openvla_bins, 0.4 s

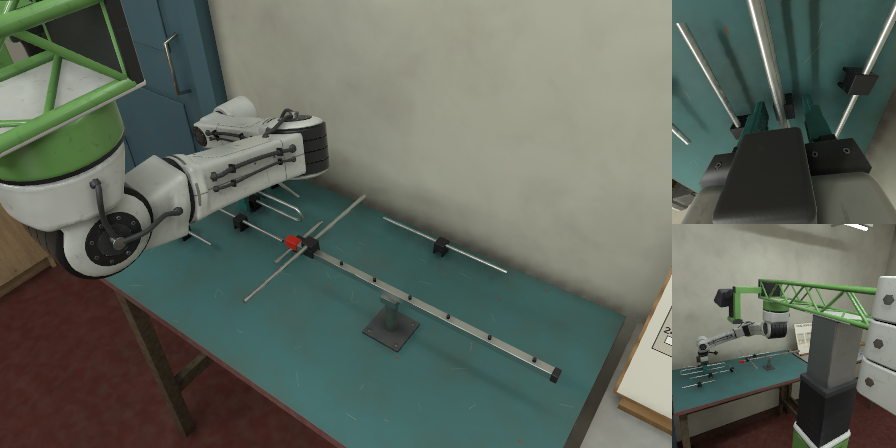R -201 -61 1356, 5 76 65, 60 -55 58, 50. Base. Camera 1656, -5 -76 -65

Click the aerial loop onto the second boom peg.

127 128 128 128 128 128 9 128 128 128
